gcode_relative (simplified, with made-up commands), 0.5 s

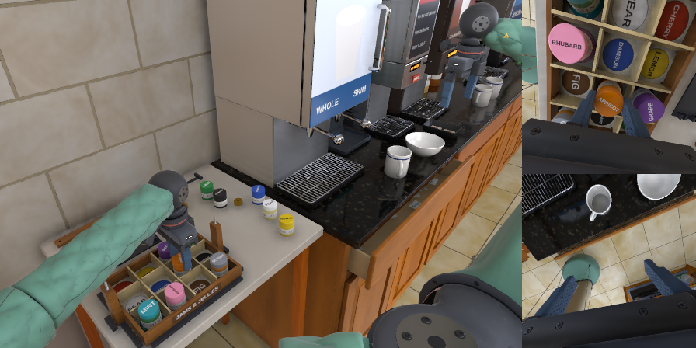R 508 -538 329, 0 0 -100, 0 -100 0, 110. L 662 297 60, 0 0 -100, 98 18 0, 43. Base. Camera 6 503 717, 70 -48 -53, -58 -82 -2

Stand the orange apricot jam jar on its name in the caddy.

T2 G91 G1 X0.0 Y0.6 Z-2.5 A0.0 B0.0 C0.0 S55.5
